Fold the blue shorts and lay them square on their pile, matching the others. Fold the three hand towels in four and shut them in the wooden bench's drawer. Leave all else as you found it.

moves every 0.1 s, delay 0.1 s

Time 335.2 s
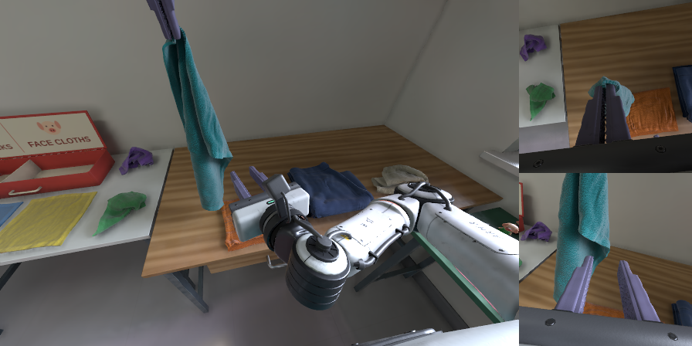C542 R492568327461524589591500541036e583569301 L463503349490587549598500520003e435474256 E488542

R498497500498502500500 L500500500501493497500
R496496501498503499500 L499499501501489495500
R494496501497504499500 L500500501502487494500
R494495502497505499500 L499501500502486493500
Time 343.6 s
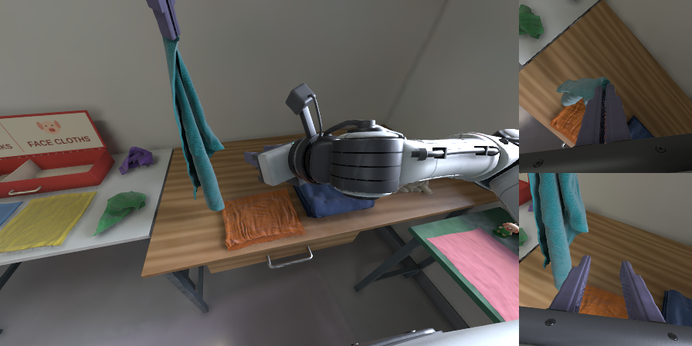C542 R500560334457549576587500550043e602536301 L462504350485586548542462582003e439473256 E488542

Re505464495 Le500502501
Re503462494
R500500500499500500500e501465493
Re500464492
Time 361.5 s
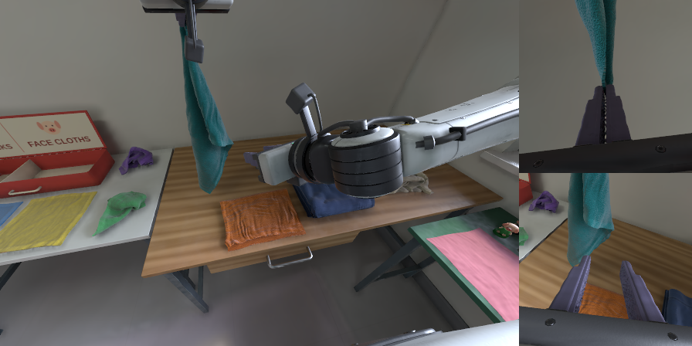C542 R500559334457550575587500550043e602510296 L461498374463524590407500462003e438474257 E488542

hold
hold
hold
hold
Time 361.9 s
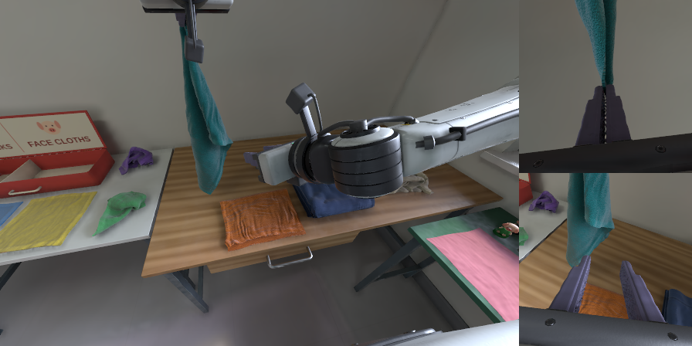C542 R500559334457550575587500550043e602510296 L461498374463524590407500462003e438474257 E488542

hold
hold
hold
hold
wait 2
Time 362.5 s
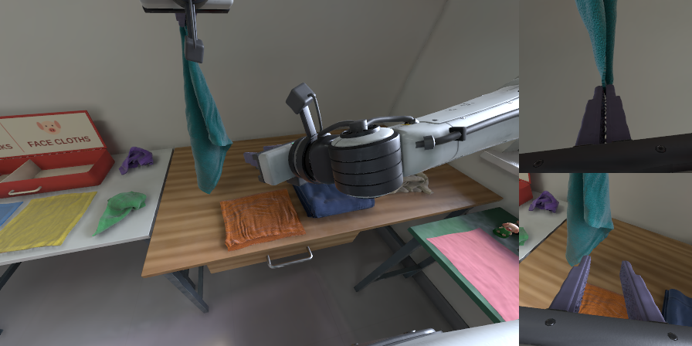C542 R500559334457550575587500550043e602510296 L461498374463524590407500462003e438474257 E488542

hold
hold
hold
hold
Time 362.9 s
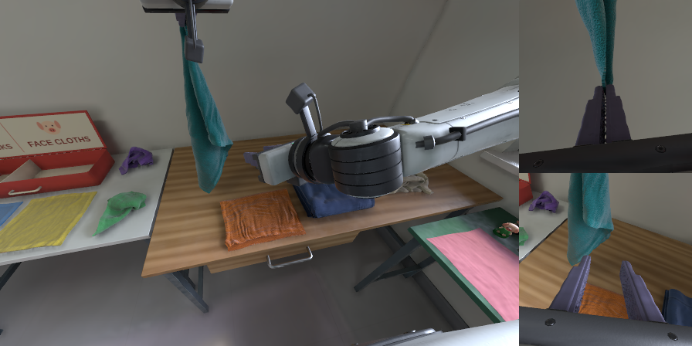C542 R500559334457550575587500550043e602510296 L461498374463524590407500462003e438474257 E488542

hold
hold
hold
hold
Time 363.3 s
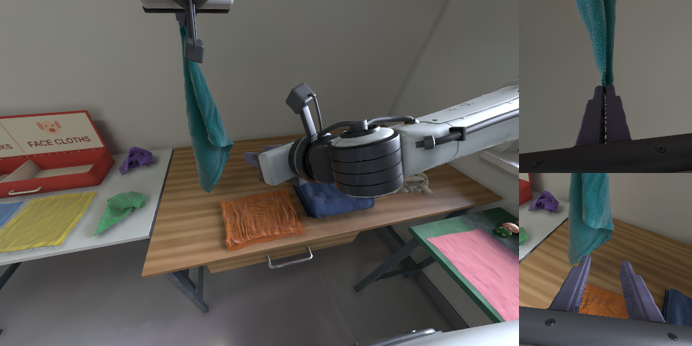C542 R500559334457550575587500550043e602510296 L461498374463524590407500462003e438474257 E488542

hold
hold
R494500503501504500503
R487500507501508500504
R480500511501512500500
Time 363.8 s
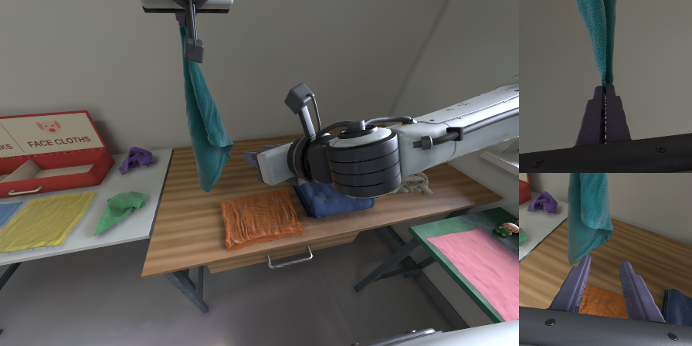C541 R498559335460549577589500546043e595509299 L461498374463524590407500462003e437474257 E488542

R476500513502516500506
R474500512503517500500e431494516
R474500511503517501500e433496509
R474500509503517501500
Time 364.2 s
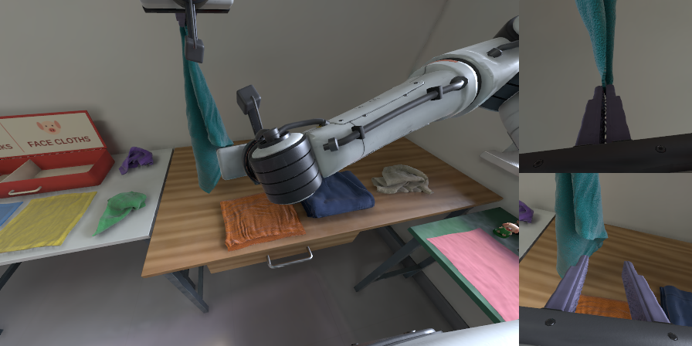C542 R488560341479547586597499525049e567506306 L461498374463524590407500462003e438474257 E488542

R474500506502517500504
R474500504502517500500
R474500503503517500500e442506489
R474500502503517500500e443499481 L500499500
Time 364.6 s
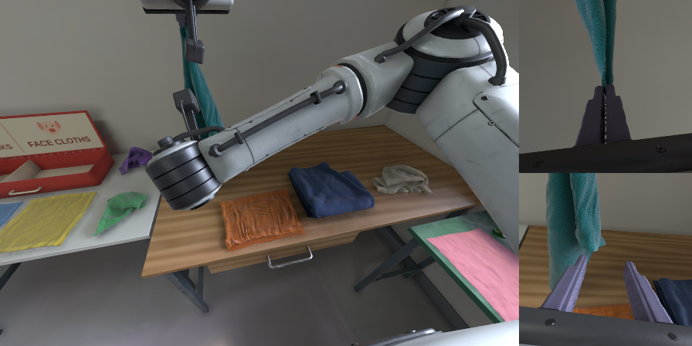C542 R477560343502544590600499498053e541509304 L461499374463524590407500462003e438474257 E488542

R475499502503516501503e448501479
R480498502502512501500e460509484
R486500501501508500500e475512490 L500500500500501500500
R494500501501504500500e487508495
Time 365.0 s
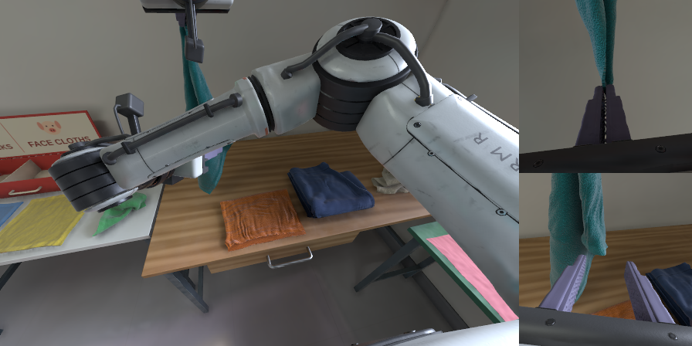C541 R467559344522541588597499476056e523512297 L461498374463524590407500462003e437474257 E488542

R498500500e499503500
hold
L501500500
hold
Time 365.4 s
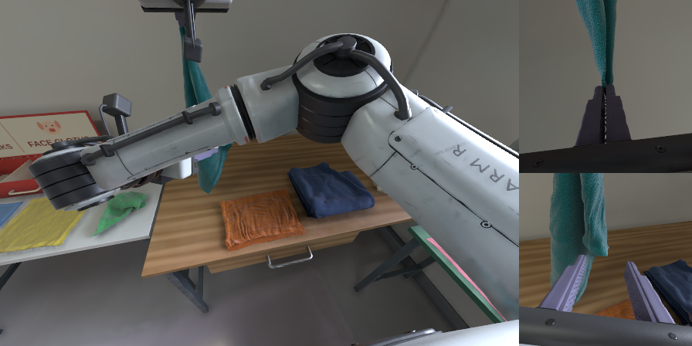C542 R466560344524541588597500474056e522513297 L461498374464524590407500463003e437474257 E488542

hold
hold
hold
hold
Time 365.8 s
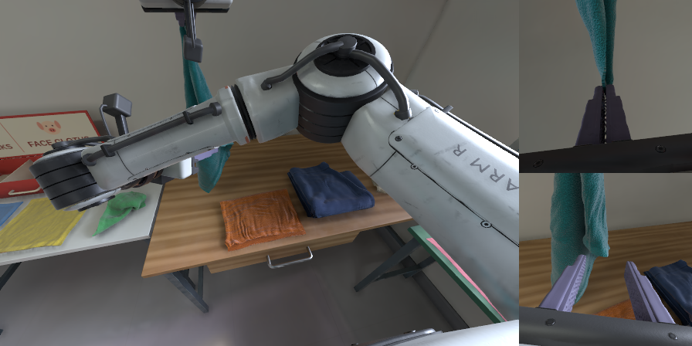C542 R466559344524540588597500474056e522513297 L461498374464524590407500463003e437474257 E488542

hold
hold
hold
hold
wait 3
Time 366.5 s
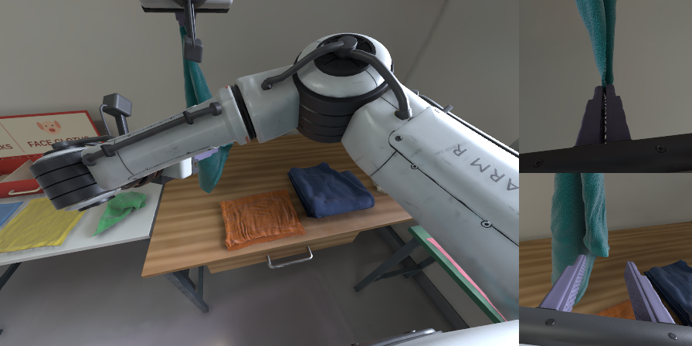C542 R466559344524540588597500474056e522512297 L461498374464524590407500463003e437474257 E488542

hold
hold
hold
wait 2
R504503500499498500500 L494503504
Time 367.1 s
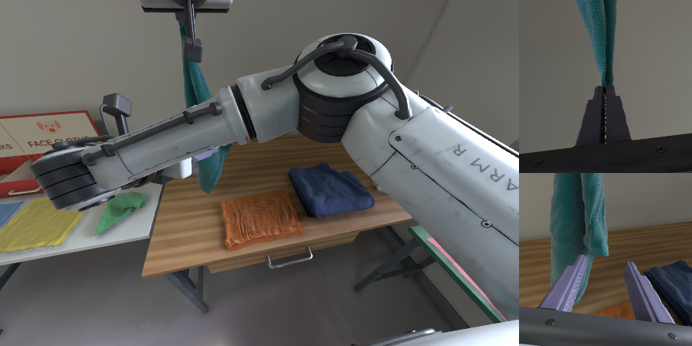C542 R466559344524540588597500474056e522512297 L461498374464524590407500463003e437474257 E488542

R508505499499497500497 L487506508
R513508499499495500500 L480509512500501500500
R516509499498494500500 L476510515e480511508
R517509499498494500500 L474510516500501500500e476515511
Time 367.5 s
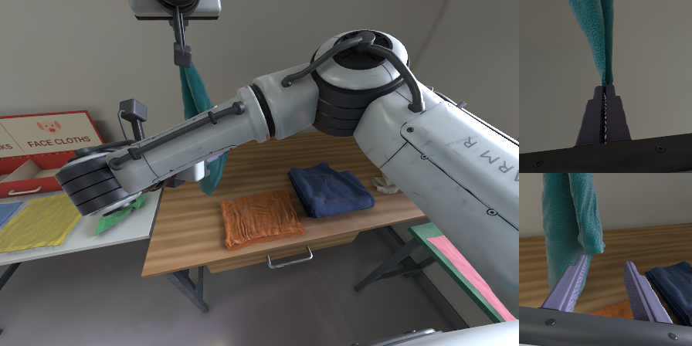C541 R472562344517542589598499482053e530512301 L453502379465524590407500464003e431477259 E488542

R516508499498495500500e520491506 L474509516500502500500e475517511
R516508498498495500500e519490504 L474509516e478515509
R516509498498495500500 L474509516
R517509498498495500497 L475509516501501501500
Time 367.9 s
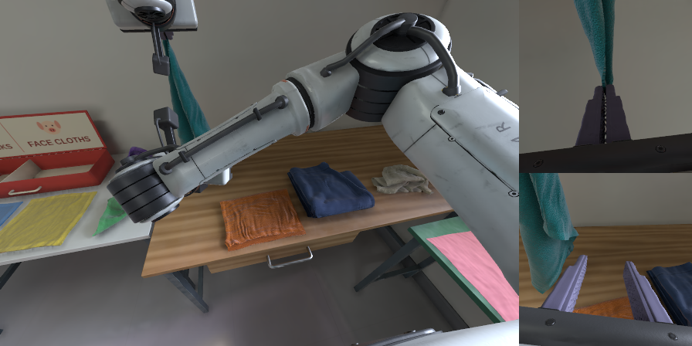C541 R479566343509544589600499490053e539509304 L442506387466525591406500465003e423483263 E488542

R517509499498495499500 L474510516501502501500
R516509498498494499500 L474511516500502500500e484515506
R516510498498494500500 L474510516
R518511499498493500500 L476512516500501500500
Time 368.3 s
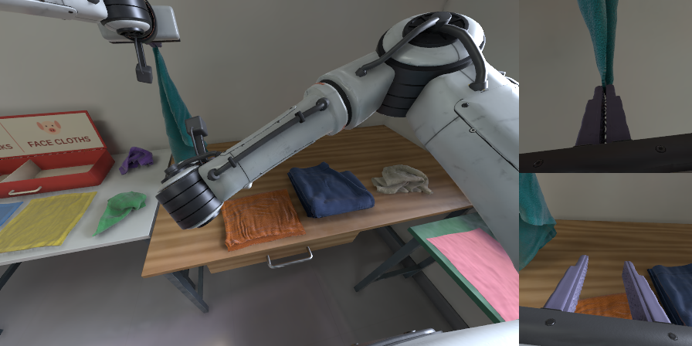C542 R486570342501547588600499499050e550509306 L431511394468524592406500467003e416489266 E488542

R519514500498493500496 L478514515500502500500e485520507
R518517500497492500500 L480517514500502500500e485522508
R517522501497490499500 L483520513500502500500e491518507
R515526502497490500500e530506502 L496523509e497512506
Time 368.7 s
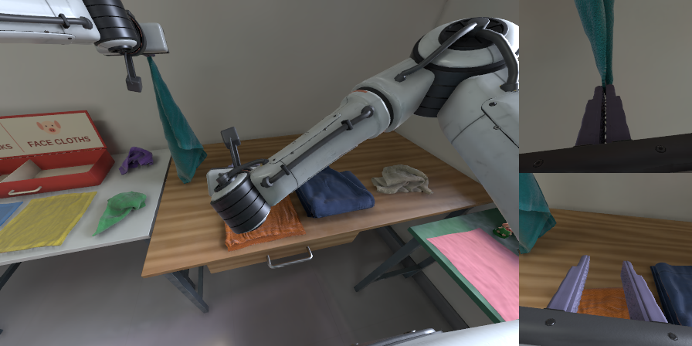C542 R494578342490550586599498512046e564510308 L422518400471525592405500470003e412497269 E488542

R512529503497490500497 L508524505501501500500
R508529505497491500500 L518523501
R505529506497492499500 L522523498
R504528506498493500500e513512501 L525521497
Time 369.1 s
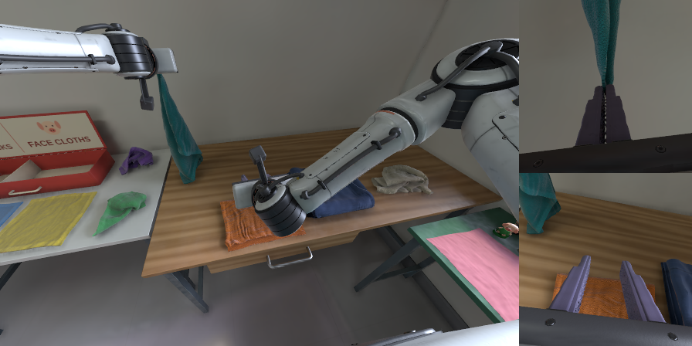C542 R497591344478554582597499526043e573516309 L428528401472524593404500471003e413501272 E488542

R504526505498494500500e513514501 L525520497
R502525505498494500500e515519501 L526518496
R502524506498493500497e520523500 L527518496
R501522506498493500500e520523499 L527519496
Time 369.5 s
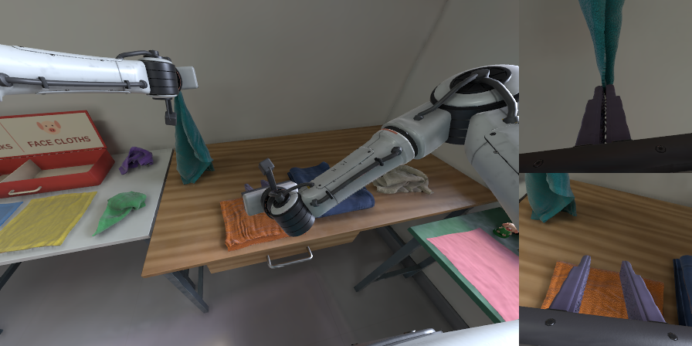C542 R499602347471556578593500535043e580524309 L439537399471524593404500471003e418504276 E488542

R501520506498494500500e519524497 L526519495
R500518506499496500500 L525519495499501499500e513506506
R499516506 L526518495499501498500
R498514506 L527517494499501498500
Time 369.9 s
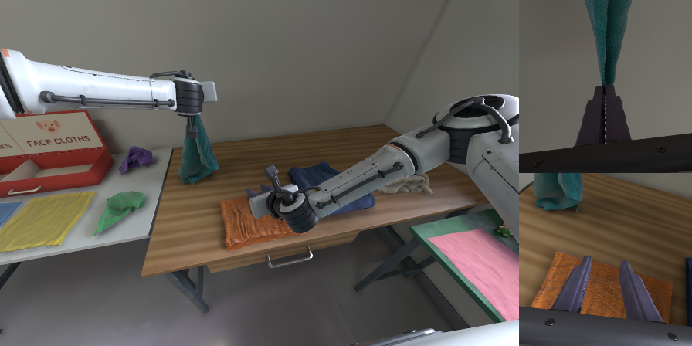C542 R498609349466557575591500541040e585531309 L451544397473525593404501471003e423506279 E488542

R498514506 L527520493498502498500
R497512507 L527518493499502498500
R496511507 L528516493499502497500
R496510506 L528517493499502497500
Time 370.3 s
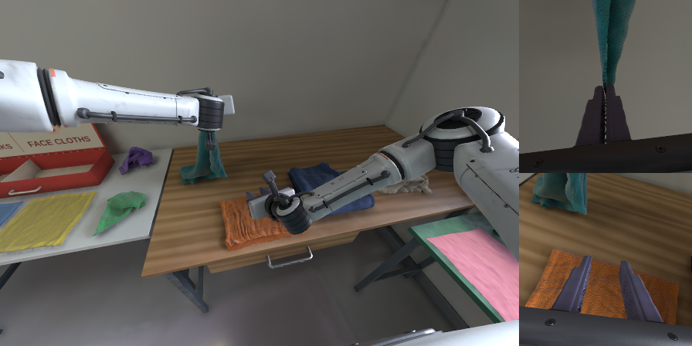C542 R497615352466557575591500541040e583536309 L463553394476528593404504474003e428510281 E488542

R496510506 L527517492499501498500
R496511507 L527517492499501498500
R496510507 L527516493499502498500
R497508505 L521513495499502498500
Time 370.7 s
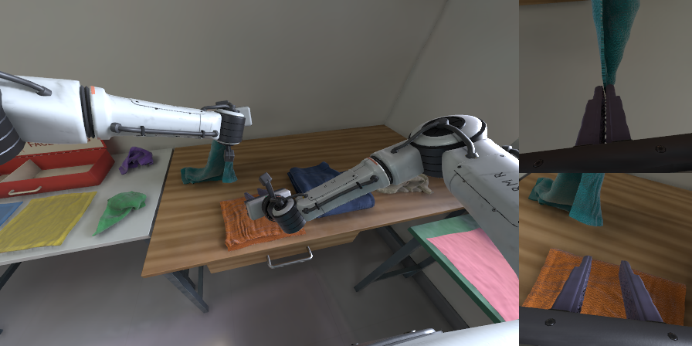C542 R496620355466557575591500541040e580539310 L474560391479530593403507476003e434513283 E488542

R498505503 L515509496e509502502
R499503501 L507504498
hold
R500500500
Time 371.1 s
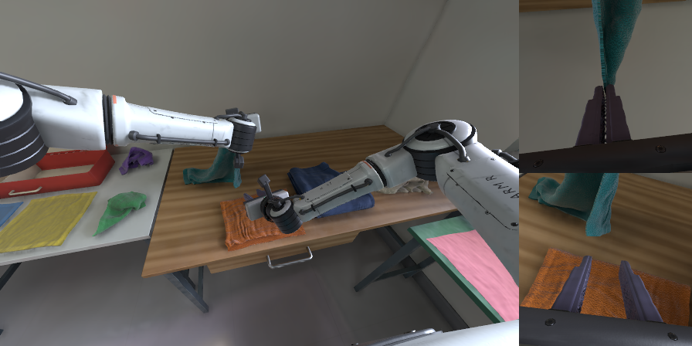C542 R495622356466557575591500541040e579540310 L478563390480531593403508476003e437514284 E488542

hold
hold
hold
hold
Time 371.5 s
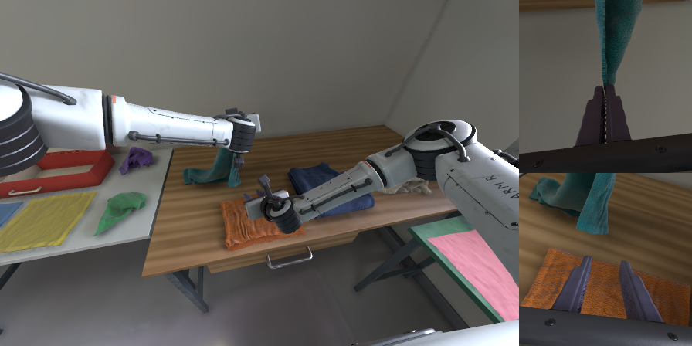C542 R495622356466557575591500541040e580540310 L478563390480531593403508477003e437514284 E488542

hold
R500499500
hold
hold
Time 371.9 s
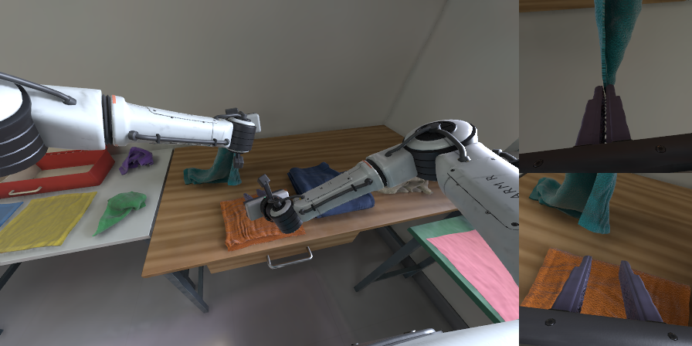C542 R495621356466557575591500541040e580540310 L478563390480531593403508477003e437514284 E488542

hold
hold
hold
hold
hold
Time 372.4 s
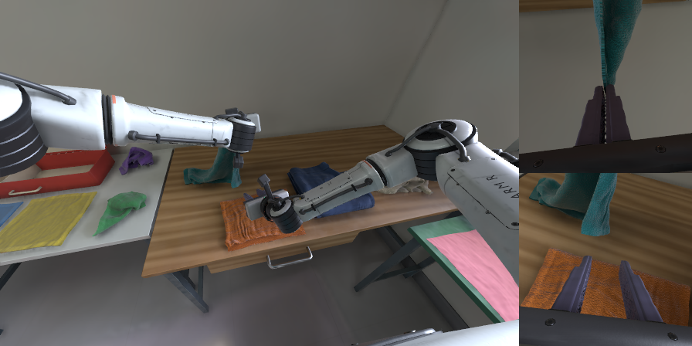C542 R495621356466557575591500541040e580540310 L478563390480531593403508477003e437514284 E488542

hold
hold
hold
hold
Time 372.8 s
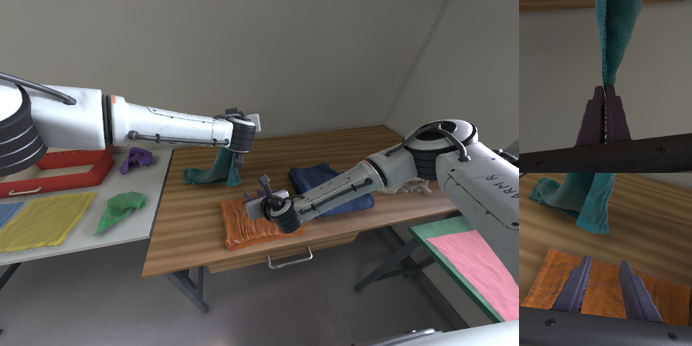C542 R495621356466557575591500541040e580540310 L478563390480531593403508477003e437514284 E488542

hold
hold
hold
hold
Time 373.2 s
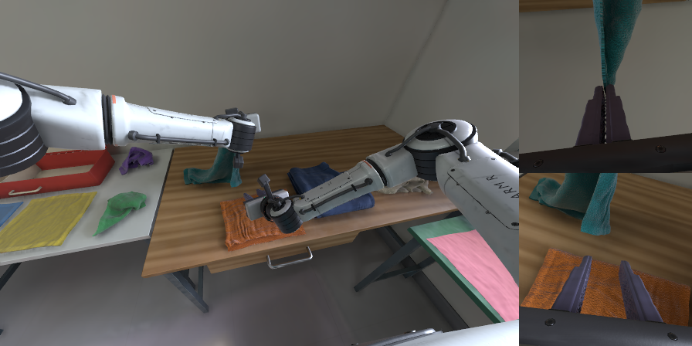C542 R495621356466557575591500541040e580540310 L478563390480531593403508477003e437514284 E488542

hold
R498500502500504500500e491500502 L503500500
R496499503500508500500e483502503 L505500500
R494498503500512500500e476503504 L507500501
R494499503500515500500 L508499501
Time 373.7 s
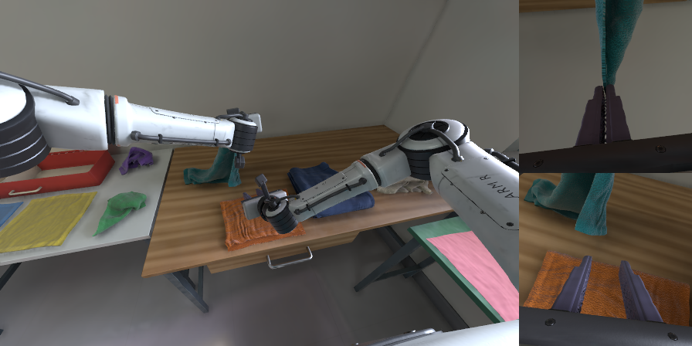C542 R494622357472557577594501533040e573542311 L480563390480531593403508476003e438515284 E488542

R493499504500517500500 L509500500
R493497504500517500503 L509498501
R493498503500516499500 L509500501
R493498503500516499500e467506498 L509500501
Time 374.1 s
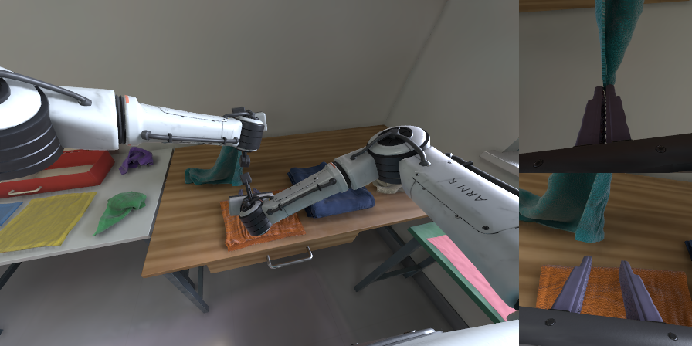C542 R491620359492557582600500509040e560545311 L484562390480531593403508477003e442516285 E488542

R492499503500516500500 L509499501
R492498503500517500500 L509499500
R493498502500517500500 L509500501
R493498502500516500500 L509500501
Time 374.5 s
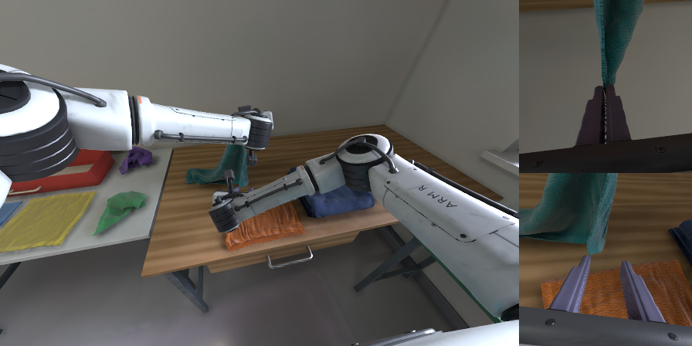C542 R488619360513558581599500484043e545549309 L487562391480531593403508476003e445516285 E488542

R493498502500516500500 L510500501
R493498502501515500500 L509499501
R494499501501512500500 L507499500
R496499500500508500500 L505499500
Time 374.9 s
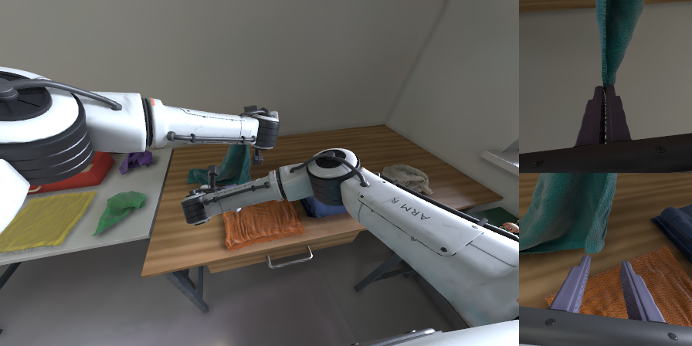C542 R485619361532557575592500461043e532553304 L491562391480531593403508476003e448517285 E488542

R498499500500504500500
hold
hold
hold
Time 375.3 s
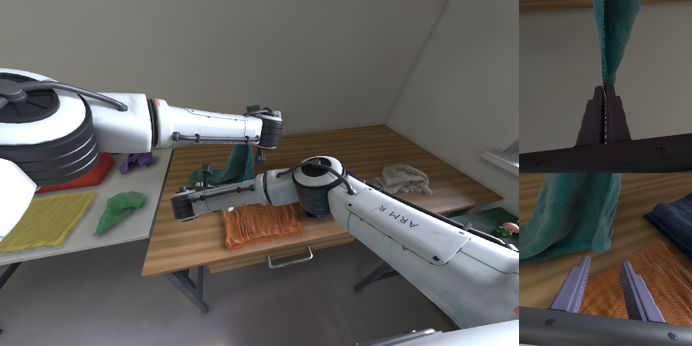C542 R484618361536557573590500456043e529553302 L492562391480531593403508476003e449518285 E488542

hold
hold
hold
hold
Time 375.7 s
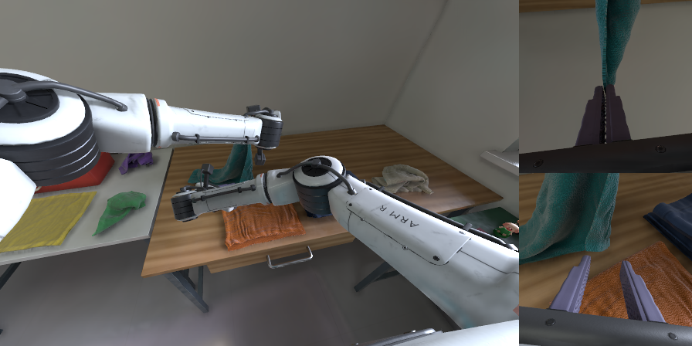C542 R484618361536557574590500456043e530553302 L492562391480531593403508477003e449518285 E488542

hold
hold
hold
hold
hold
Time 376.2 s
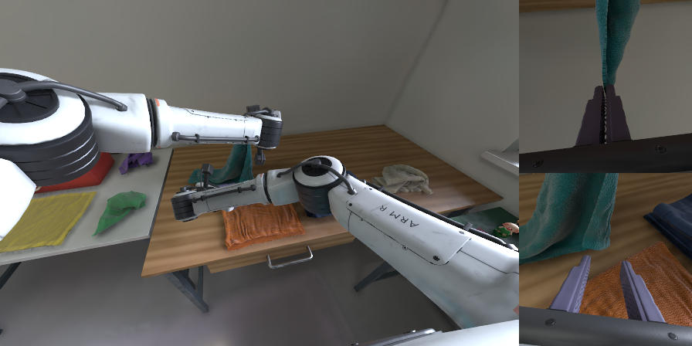C542 R484618361536557574590500456043e530553302 L492562391480531593403508477003e449518285 E488542

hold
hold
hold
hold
